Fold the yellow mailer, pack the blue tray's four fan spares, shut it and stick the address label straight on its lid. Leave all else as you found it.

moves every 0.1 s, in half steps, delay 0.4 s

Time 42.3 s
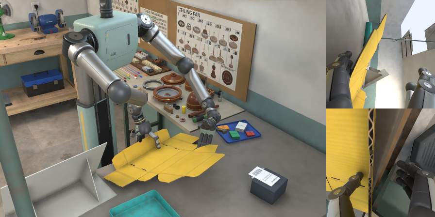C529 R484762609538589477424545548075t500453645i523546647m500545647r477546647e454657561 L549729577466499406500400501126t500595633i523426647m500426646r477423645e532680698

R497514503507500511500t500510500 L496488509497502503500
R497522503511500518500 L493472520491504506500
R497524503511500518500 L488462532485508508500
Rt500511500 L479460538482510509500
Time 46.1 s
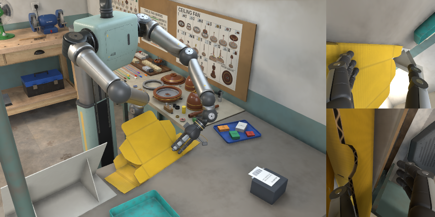C529 R485764610533592480422538550075t500453645i523546647m500545647r477546647e454656560 L518744578430563465488442419124t500575645i523430648m500433648r477438650e533654662

hold
hold
hold
hold
hold
hold
hold
hold
hold
hold
Rt500510500
hold
hold
hold
hold
hold
hold
hold
hold
Rt500509501
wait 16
Rt500510502
hold
hold
hold
Rt500510501
hold
Rt500509500
hold
hold
hold
hold
hold
hold
hold
hold
hold
hold
hold
Rt500509500
hold
hold
hold
L496500501488490511500i500498499m500496499r500496499
L514484497477482516500i500499500m500499500r500499500
L538476496470474520500i500501500m500501500
L560472499468468521500i500502501m500502501
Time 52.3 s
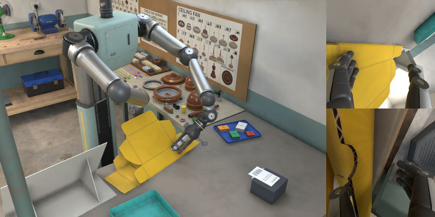C529 R485764610533592480422538550076t500452645i523546647m500545647r477546647e454656560 L518744578430563465488442419124t500575645i523430648m500433648r477438650e533654663

L569480505469464516500
Rt500510501 L569490513474462511500
L569496528482460503500
L571498542487460491500i500499500m500499500r500497500
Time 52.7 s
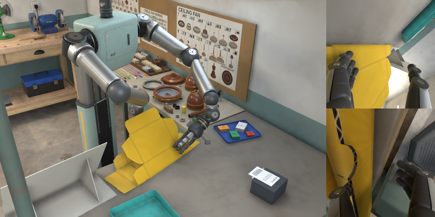C529 R485764610533592480422538549076t500452644i523546647m500545647r477546647e454656560 L525739577431546445509429430125t500575645i523429648m500432648r477437650e538660675

L571500558493462481500i500499499m500497499r500495499
L563502569498466478500i500499499m500497499r500495499
L553500569501472471500r500496499e500502605
L542498559502478467500i500498499m500497499r500496498
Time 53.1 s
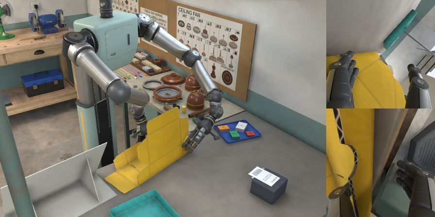C529 R485764610533592480422538549076t500452645i523546647m500545647r477546647e454656560 L541738582450537421527420446125t500575645i523430648m500432649r477437650e541668697

L523496533501488479500m500497499r500496498
R496514501504498507500t500510501 L507498511i500498499m500497499r500496498
Lr500496499
L500502498500500500500i500498500
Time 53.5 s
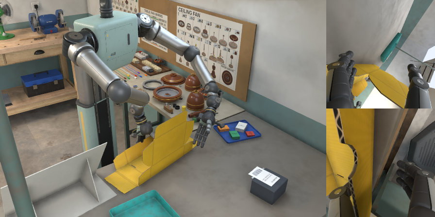C529 R485764610532592480422538550076t500452645i523546647m500545647r477546647e454656560 L553738596476545414521415451126t500575645i523429647m500430648r477431649e541668720

Lm500499500
Rt500510502 L498500500
L498500499
L500502498
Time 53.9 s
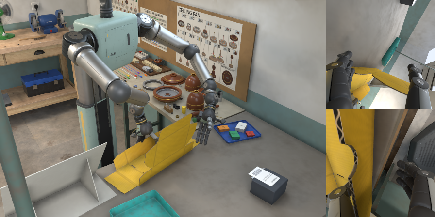C529 R485764610533592480422538549076t500452645i523546647m500545647r477546647e454656560 L555738598479545413519415451126t500576645i523426647m500427647r477426647e541668722

L500502498
Rt500510501
hold
hold
Rt500509500 L487506458500514515500
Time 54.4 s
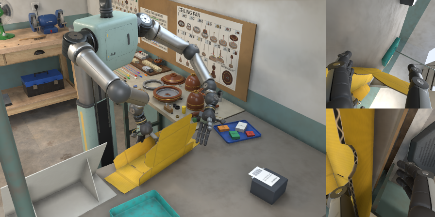C529 R485764610533592480422539549076t500452646i523546647m500545647r477546647e454656560 L554738598479545413519415451126t500576645i523426647m500426647r477426647e541668722

R496514501 L474510416499528529500
L459504403500532531500
Rt500510500 L444498419501532527500
L429492442503536522500
L425488463506538515500
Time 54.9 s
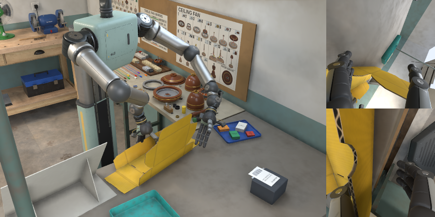C529 R485764610533592480422538549076t500452645i523546647m500545647r477546647e454656560 L552739589466541416523417450126t500576645i523426647m500426647r477426647e541669708

L423488480513538503500
L420498494518538491500r500499499
Rt500509501 L420512504522536482500r500499499
L419522506525534475500
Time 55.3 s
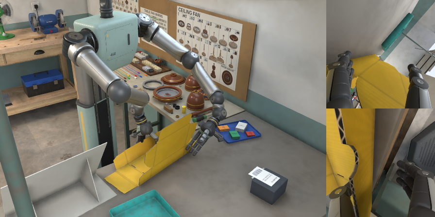C529 R485764610533592480422538549075t500453645i523546647m500545647r477546647e454656560 L538738575438535429522422442126t500576645i523426647m500426647r477426647e536665677

L428528508523526469500
L440532509516520467500r500497499
L455528511510514475500
L463526509504506484500r500492497
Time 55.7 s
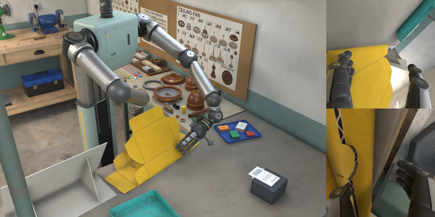C529 R485764610533592480422538549076t500452645i523546647m500545647r477546647e454656560 L520740575427552455495431427126t500576645i523426647m500426647r477428647e533657665

L469524508r500488496
Lr500487496
L479518507497496505500r500485495
Lr500483495
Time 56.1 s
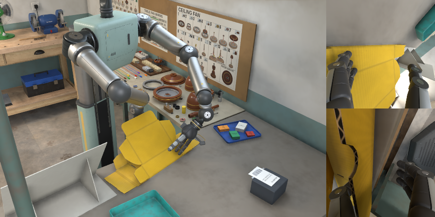C529 R485764610533592480422538549076t500452645i523546647m500545647r477546647e454656560 L514744576436570470473442423126t500576645i523426647m500426647r477434649e533650661

Lr500482494
Lr500481493
Lr500480491
Lr500479490
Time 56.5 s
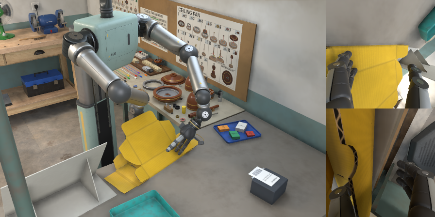C529 R485764610533592480422538549076t500452645i523546647m500545647r477546647e454656560 L514744576437572471471443423126t500576645i523426647m500426647r477434649e533649660

Lr500477489
Lr500476489
Lr500476489
Lr500475488
Lr500475487
Lr500474486
Lr500473486
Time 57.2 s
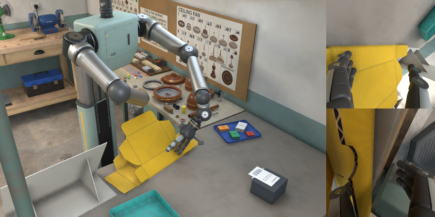C529 R484764610533592480422538549076t500452645i523546647m500545647r477546647e454656560 L513743575437572471471443423126t500576645i523426647m500426647r477431649e533649660

Lr500473486
Lr500472485
Lr500472485
Lr500471484
hold
Lr500470483
hold
Lr500469483
Lr500469482
hold
Lr500469482
L486524516r500469481
Lr500468481
hold
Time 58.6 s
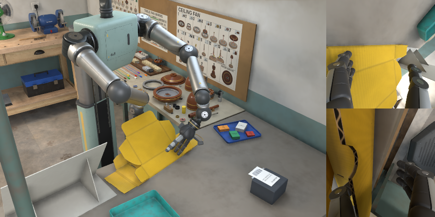C529 R484764610533592480422538549076t500452645i523546647m500545647r477546647e454656560 L513743575437571470471442424126t500576645i523426647m500426647r477428647e533649660

Lr500467478
hold
Lr500467477
Lr500467477
Lr500466476
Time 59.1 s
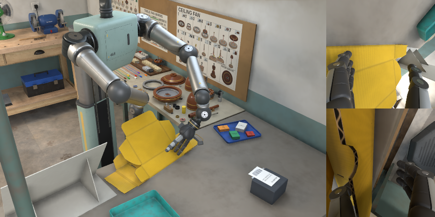C529 R484764610533592481422538549076t500452645i523546647m500545647r477546647e454656560 L513743575436571470471442423126t500576645i523426647m500426647r477427648e533649660

Lr500466475
Lr500468477
Lr500470478
Lr500472479
Lr500473480
Lr500475481
Lr500477483
Rt500508501 Lr500477483
Lr500479486
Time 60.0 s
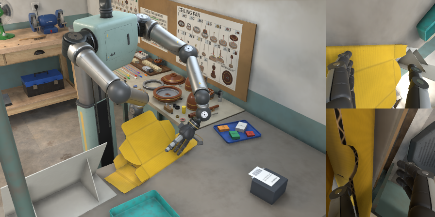C529 R484764610533592481422538549075t500453645i523546647m500545647r477546647e454656560 L513743575436571470471442423126t500576645i523426647m500426647r477426649e533649660

Lr500478488
Lr500478490
Lr500476490
hold
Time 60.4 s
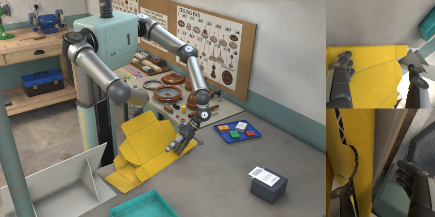C529 R484764610533592480422538549075t500453645i523546647m500545647r477546647e454656560 L513744576436571470471443423126t500576645i523426647m500426647r477429644e533650660

Lr500477491
Lr500478492
Lr500479493
Lr500480494
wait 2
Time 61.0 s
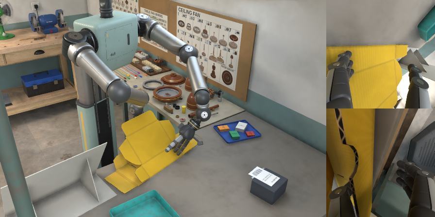C529 R484764610533592480422538549075t500453645i523546647m500545647r477546647e454656560 L513744576436571470471442423126t500576645i523426647m500426647r477428644e533650660

Lr500479489
Rt500507501 Lr500478488
hold
Lr500477488
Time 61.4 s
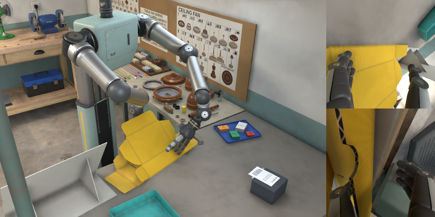C529 R484764610533592480422538549075t500453645i523546647m500545647r477546647e454656560 L513743576436571471471443423126t500576645i523426647m500426647r477429648e533649660

Lr500476487
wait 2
Lr500475486
hold
Lr500475486
Lr500474486
hold
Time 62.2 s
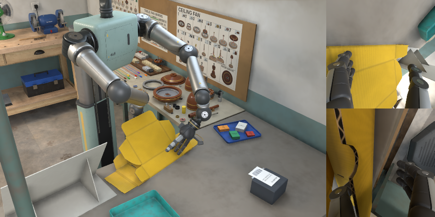C529 R484764610533592480422538549075t500453645i523546647m500545647r477546647e454656560 L513743575436571471471443423126t500576645i523426647m500426647r477428647e533649660

Lr500474486
hold
hold
Lr500474485
Rt500506501
Lr500473485
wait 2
Lr500473485
hold
Lr500473484
hold
Lr500472483
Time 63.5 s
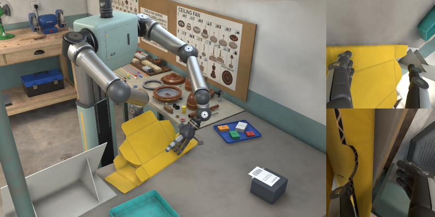C529 R484764610533592481422538549076t500452645i523546647m500545647r477546647e454656560 L513743575436571471471443423126t500576645i523426647m500426647r477427647e533649660

Lr500472482
Lr500472481
hold
Lr500471481
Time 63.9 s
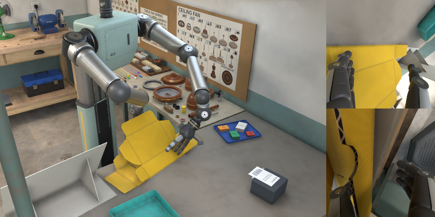C529 R484764610533592481422538549076t500452645i523546647m500545647r477546647e454656560 L513743575436571471471443423126t500576645i523426647m500426647r477427649e533649660

hold
Lr500471482
hold
hold
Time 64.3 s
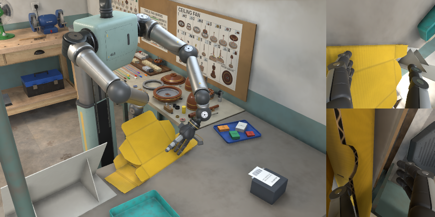C529 R484764610533592481422538549076t500452645i523546647m500545647r477546647e454656560 L513743575436571471471443423126t500576645i523426647m500426647r477427646e533649660

Lr500471483
hold
Lr500471484
hold
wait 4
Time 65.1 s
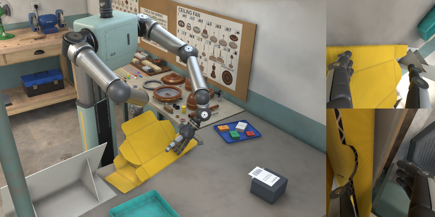C529 R484764610533592481422538549076t500452645i523546647m500545647r477546647e454656560 L513743575436571470471443423126t500576645i523426647m500426647r477426646e533649660

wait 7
Rt500506501
hold
hold
L503514514494490516500
L519504512491486529500
R500514498 L531500509491482531500
L538498505491482529500r500478485
L552490501482476527500r500483487
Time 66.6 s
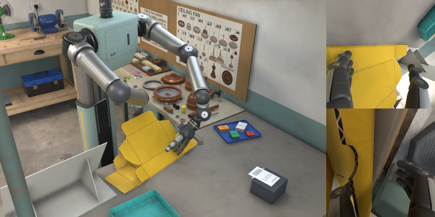C529 R484764610533592481422538549075t500452645i523546647m500545647r477546647e454656560 L513743575434569469474441423126t500576645i523426647m500426647r477424646e533650660

L564480498473470523500r500490492
L573484504470464518500r500498497
L575492510474460513500r500504502
Rt500505501 L576498524480458503500r500511507
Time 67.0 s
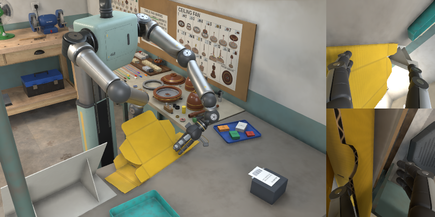C529 R484764610533592481422538549076t500452645i523546647m500545647r477546647e454656560 L521740575426552457497433425126t500576645i523426647m500426647r477405635e531657662

L574500539487458491500r500514508
L576500555494460483500r500515509
L573500566498466476500r500515509
L560500565498472469500r500511506
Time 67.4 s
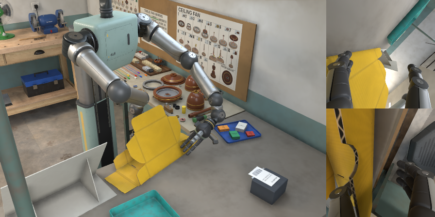C529 R484764610533592480422538549075t500452645i523546647m500545647r477546647e454656560 L536738576438536430521422441126t500575645i523426647m500426647r477406635e537665680

L548498558498478468500
L525498533499488480500
L509500510
hold
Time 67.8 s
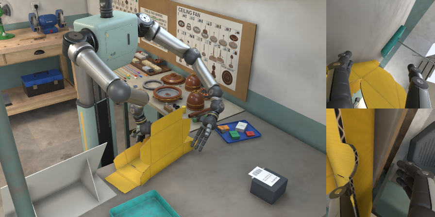C529 R484764610533592480422538549075t500452645i523546647m500545647r477546647e454656560 L552738589466543416521417449126t500575645i523426647m500426647r477423645e542668709

hold
L498500499
hold
L485502483500506508500
